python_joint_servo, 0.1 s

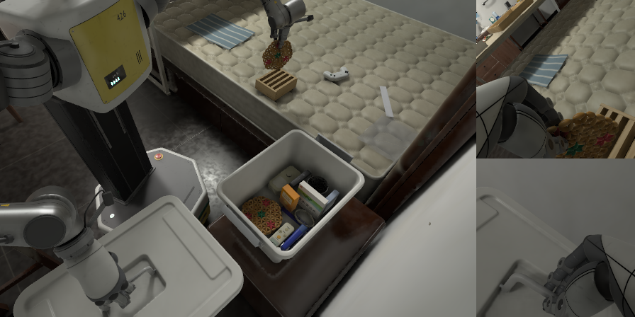R joints 79 110 -102 134 -135 54 -91, 413 -456 350, 0 0 -100, 89 -45 0, 3, tips 17 40 134, 26 58 136, 7 59 135, -11 47 60. L joints 48 98 -85 109 74 -85 160, 379 690 290, 0 0 -100, 67 -74 0, 3, tips 17 -41 134, 26 -61 136, 7 -61 135, -11 -47 60. Torso joints 620. Base. Camera 689 -494 993, -24 56 -79, 91 41 1
right.servo_j([1.377, 1.911, -1.772, 2.341, -2.357, 0.939, -1.581])
right.gripper.move(0.003)
right.move_thumb(0.017, 0.040, 0.134)
right.move_index(0.026, 0.058, 0.136)
right.move_middle(0.007, 0.059, 0.135)
right.move_ring(-0.011, 0.047, 0.060)
left.servo_j([0.845, 1.719, -1.478, 1.902, 1.288, -1.484, 2.793])
left.gripper.move(0.003)
left.move_thumb(0.017, -0.041, 0.134)
left.move_index(0.026, -0.061, 0.136)
left.move_middle(0.007, -0.061, 0.135)
left.move_ring(-0.011, -0.047, 0.060)
torso.move(0.620)
base.move(0.000, 0.000, 0.000)

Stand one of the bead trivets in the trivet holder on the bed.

right.servo_j([1.379, 1.912, -1.771, 2.340, -2.354, 0.940, -1.584])
right.gripper.move(0.000)
right.move_thumb(0.013, 0.059, 0.127)
right.move_index(0.023, 0.047, 0.131)
right.move_middle(0.006, 0.052, 0.132)
left.servo_j([0.793, 1.751, -1.493, 1.840, 1.332, -1.421, 2.790])
left.gripper.move(0.000)
left.move_thumb(0.018, -0.059, 0.127)
left.move_index(0.024, -0.051, 0.132)
left.move_middle(0.007, -0.054, 0.132)
left.move_ring(-0.011, -0.046, 0.061)
base.move(0.000, 0.000, 0.001)
